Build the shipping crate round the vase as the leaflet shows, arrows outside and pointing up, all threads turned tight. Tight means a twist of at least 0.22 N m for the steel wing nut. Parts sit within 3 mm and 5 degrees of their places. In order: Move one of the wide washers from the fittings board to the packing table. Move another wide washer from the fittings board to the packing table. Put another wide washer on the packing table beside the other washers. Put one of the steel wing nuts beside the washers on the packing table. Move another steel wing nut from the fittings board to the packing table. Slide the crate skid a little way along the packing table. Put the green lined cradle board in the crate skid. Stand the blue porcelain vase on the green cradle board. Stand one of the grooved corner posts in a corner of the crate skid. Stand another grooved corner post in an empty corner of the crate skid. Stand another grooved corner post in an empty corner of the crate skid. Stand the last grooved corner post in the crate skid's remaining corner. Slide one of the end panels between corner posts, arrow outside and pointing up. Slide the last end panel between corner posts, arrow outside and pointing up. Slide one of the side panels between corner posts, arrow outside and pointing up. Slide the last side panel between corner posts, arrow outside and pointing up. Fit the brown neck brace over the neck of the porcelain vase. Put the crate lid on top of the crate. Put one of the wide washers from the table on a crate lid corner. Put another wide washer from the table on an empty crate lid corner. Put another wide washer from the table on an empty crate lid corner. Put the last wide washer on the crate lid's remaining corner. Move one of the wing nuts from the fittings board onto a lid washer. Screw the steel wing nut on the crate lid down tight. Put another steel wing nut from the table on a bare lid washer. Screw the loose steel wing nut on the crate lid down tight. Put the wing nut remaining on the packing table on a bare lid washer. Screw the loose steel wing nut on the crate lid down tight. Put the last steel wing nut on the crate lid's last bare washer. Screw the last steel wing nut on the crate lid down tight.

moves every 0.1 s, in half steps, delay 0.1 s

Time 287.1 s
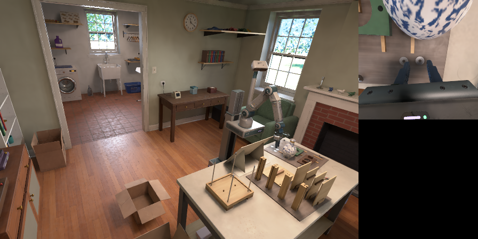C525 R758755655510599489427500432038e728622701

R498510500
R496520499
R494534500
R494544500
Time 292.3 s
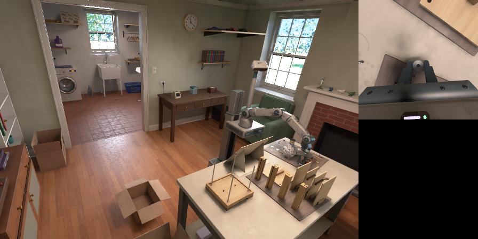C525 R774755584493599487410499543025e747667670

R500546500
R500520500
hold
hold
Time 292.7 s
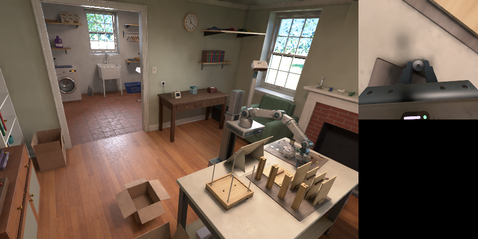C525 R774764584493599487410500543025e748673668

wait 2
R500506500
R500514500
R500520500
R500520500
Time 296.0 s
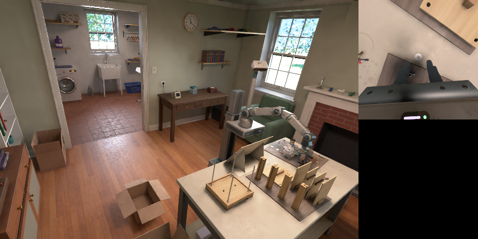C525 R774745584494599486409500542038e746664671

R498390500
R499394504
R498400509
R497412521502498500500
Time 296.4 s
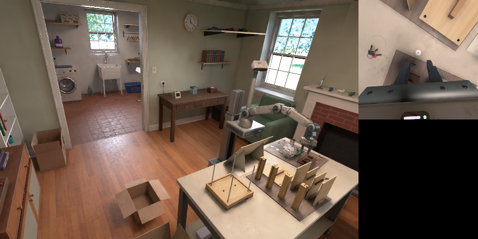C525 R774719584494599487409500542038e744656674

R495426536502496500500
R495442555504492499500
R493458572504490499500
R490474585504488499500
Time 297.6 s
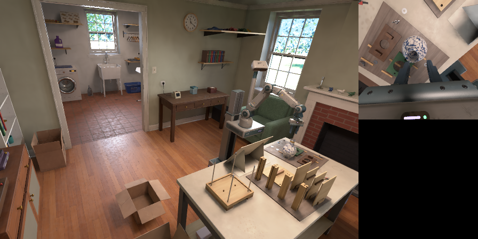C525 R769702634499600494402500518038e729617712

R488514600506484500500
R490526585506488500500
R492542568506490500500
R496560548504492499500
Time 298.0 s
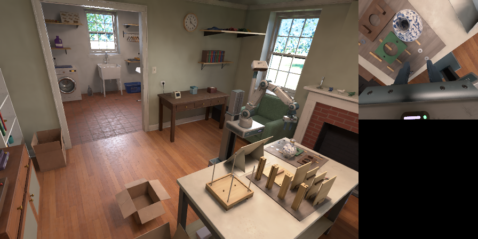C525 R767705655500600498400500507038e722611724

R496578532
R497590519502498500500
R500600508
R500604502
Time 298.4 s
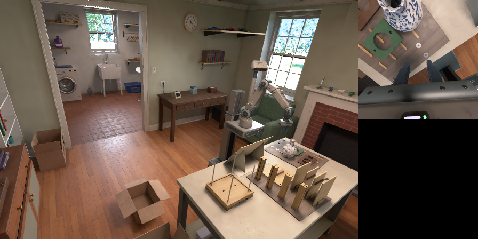C525 R766723664500600500400500503038e725613721

R500608500
R500608500
R500602500
R500584500500498500500
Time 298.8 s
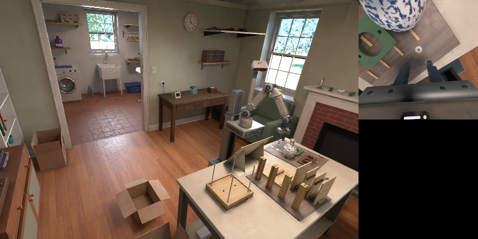C525 R766746664500600500400500503038e735620709

R500558500
R500532500
R500512500
hold
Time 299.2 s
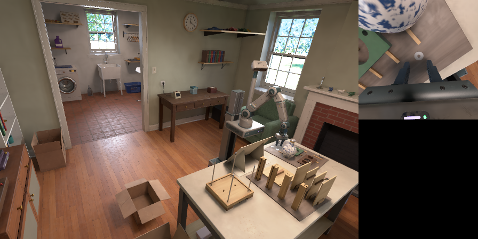C525 R766757664500600500400500502038e739624705

hold
R498508499
R497518497
R497530495
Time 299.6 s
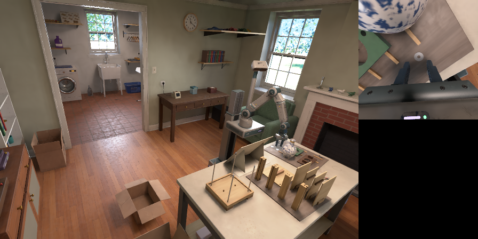C525 R766758664500600500400500502038e739625704

R497538495
R497538497
R500528498
R500516498
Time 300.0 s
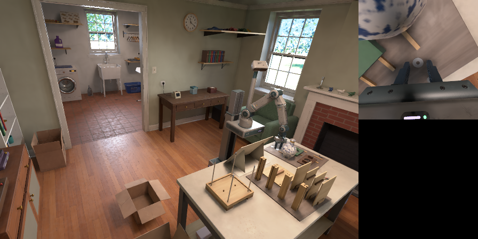C525 R765766663500600500400500503038e742630699

R500508500
R500504500
hold
R500502500500500500482
hold
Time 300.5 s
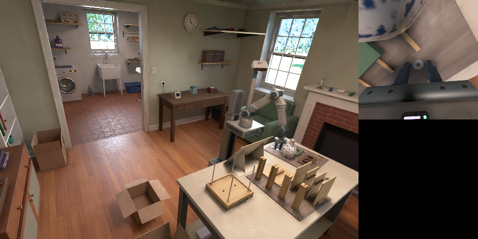C525 R765767663500600500400500503038e742630698

hold
hold
R500502500500500500494
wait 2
R500492500
R500476500
R498446500
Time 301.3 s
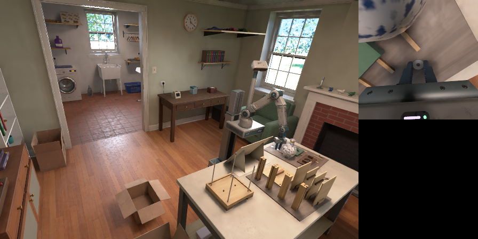C525 R765766663500600500400500503023e742630698

R499422502
R499404502
R500396500
R500392500
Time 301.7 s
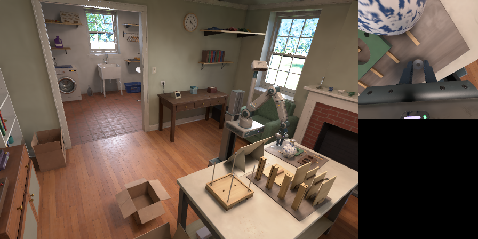C525 R765751663501600500400501502023e736622707

R500394500
R500394498
R500396494500502502500
R500406484500506502500
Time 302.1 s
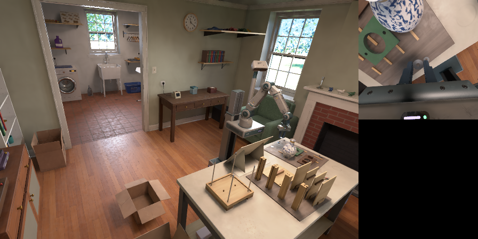C525 R765726662500600500400500502023e724613722

R499420471500510500500
R499438455500516500500
R502452440500520500500
R504470423500526500500
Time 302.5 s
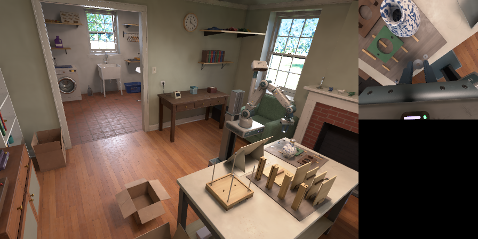C525 R765710655500600500401500511023e723612722

R503484411500530500500
R502492401500532500500
R503496394498534500500
R504500392498536500500
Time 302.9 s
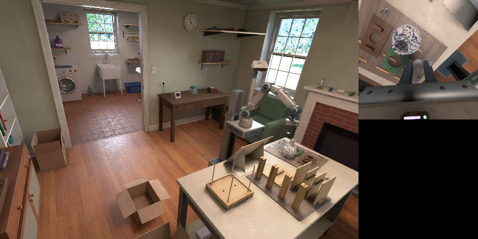C525 R766706639500600501405500530023e728617712

R505502394498536499500
R503502396498536499500
R502506401500534500500
R502516409500530500500
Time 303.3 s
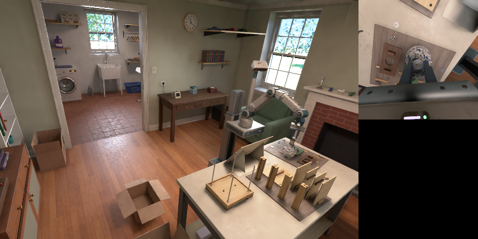C525 R766707616500600500416500554023e735627697

R503530419498526499500
R501544436498522499500
R503558452498516500500
R502578468498510500500
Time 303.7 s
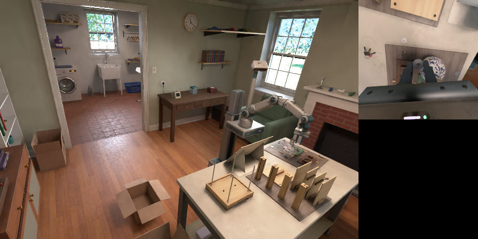C525 R766712599500600500428500569023e739641682

R501592481500506500500
R500602492
R501606496
R500606500
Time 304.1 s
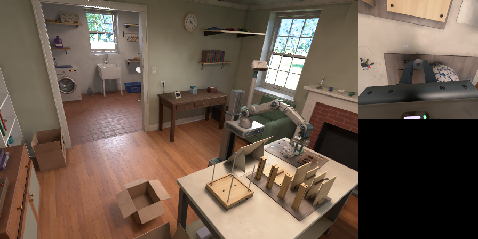C525 R766731595500600501432499573023e741650676

R500604500
R500602500
R500594500
R500568500
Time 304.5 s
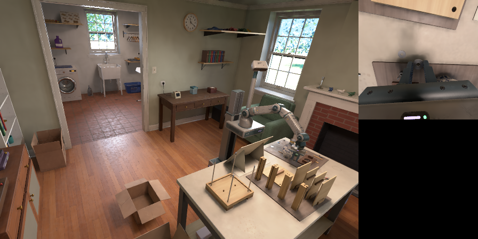C525 R766753594500600501432499573023e743659672

R500542500
R500518500
hold
R500500500
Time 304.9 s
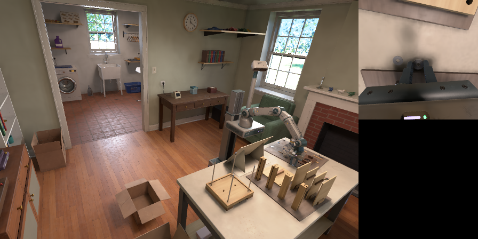C525 R766764595500600500432500573023e744664670

hold
hold
R500506500
R500514500
R500520500
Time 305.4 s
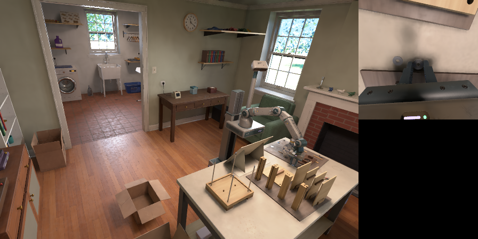C525 R766765595500600500432500573023e744665669

R500522500
R500518500
R500512500
hold
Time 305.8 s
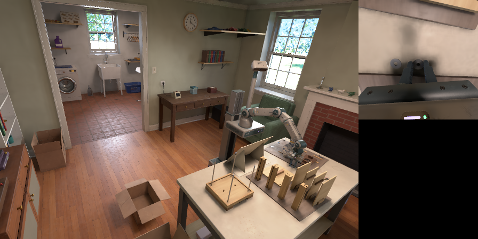C525 R766769595500600500432500573023e745667668

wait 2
R498502500
hold
R500502500
hold
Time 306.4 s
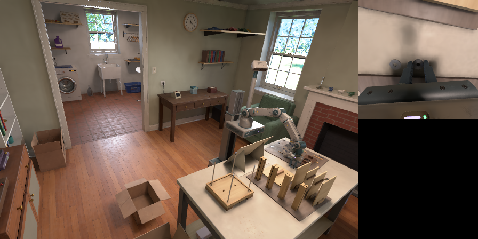C525 R766769595500600500432500573023e745667668

hold
R500502500500500500514
hold
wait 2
R500496498
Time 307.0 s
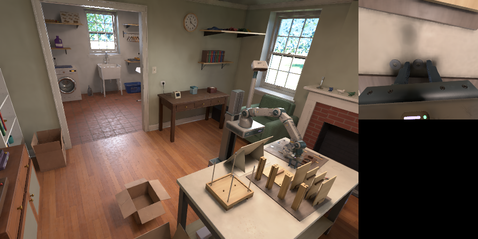C525 R766769595500600500432500573037e745667668

R500484498
R500458500
R499430502
R499408502
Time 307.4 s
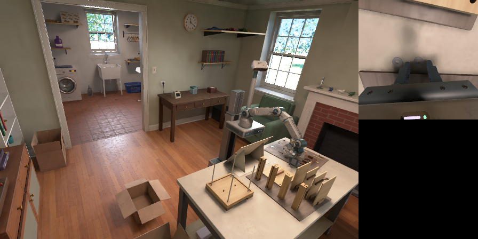C525 R766764594500600500432500573037e744665669

R500394500
R500390500
R500390502
R500392502
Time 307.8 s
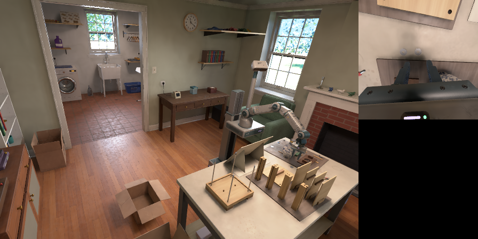C525 R766739595500600500432500573037e742652675

R500394506
R497404513500502500500
R496416526
R496432540500504500500
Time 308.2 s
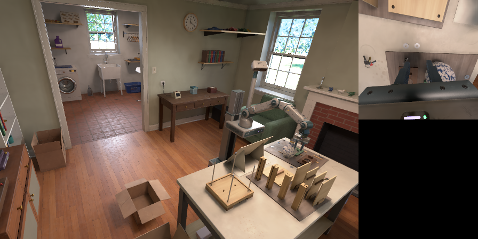C525 R766720596500600500433500574037e740646679

R494448559500506500500
R492464574500508500500
R489478589500508500500
R487490598502508500500
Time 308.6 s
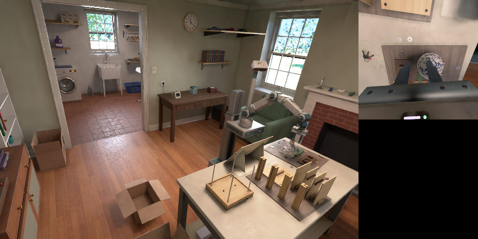C525 R765710610500600499436501577037e738634690

R487496606502508500500
R488500610502510500500
R487500614500510500500
R487500613500510500500
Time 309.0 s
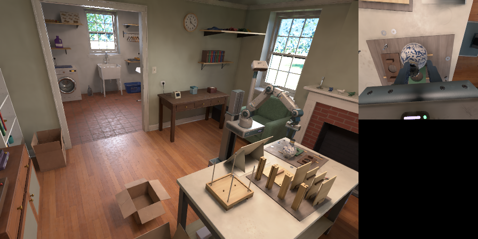C525 R762710635500600499442501581037e731618712

R488500608502510500500
R489502606502510500500
R489504606502508501500
R490512599500508502500
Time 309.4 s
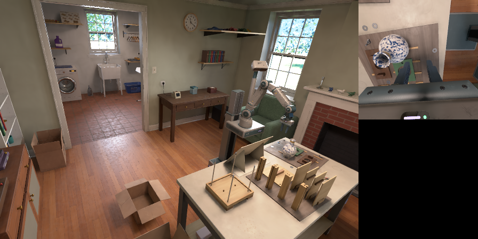C525 R760710658500600500447500585037e722610727

R491524587500508500500
R493538570502506500500
R495554555502504500500
R497572538
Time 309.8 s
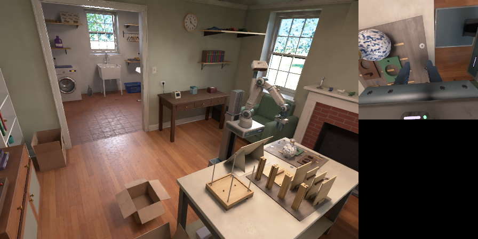C525 R759716672500600500451500587037e717608733

R498586523500502500500
R499596511
R500604502
R500606500
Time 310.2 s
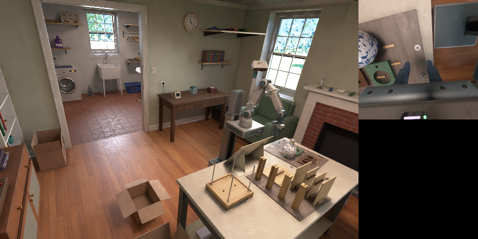C525 R758737677500600500452500588037e727612726

R500602500
R500584500
R500558500
R500530500
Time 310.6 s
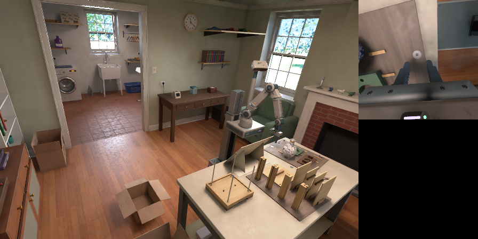C525 R758754677500600500452500588037e736618716

R500512500
hold
hold
hold
R500506498
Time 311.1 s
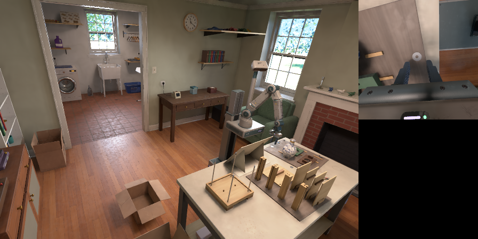C525 R758757677500600500452500588037e738620713

R497516497
R497528495
R496538493
R497536495
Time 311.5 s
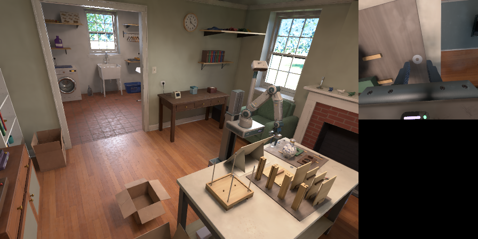C525 R758762676500600500453500588037e741623709

R498530499
R500518500
hold
R500502500
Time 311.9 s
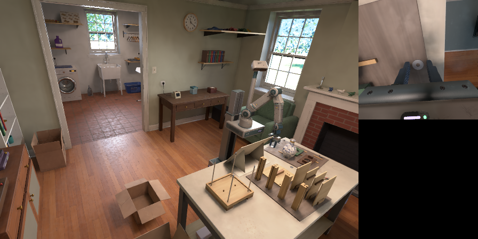C525 R758767676500600500452500588037e742626705

R498502500500500500482
hold
R500502500
hold
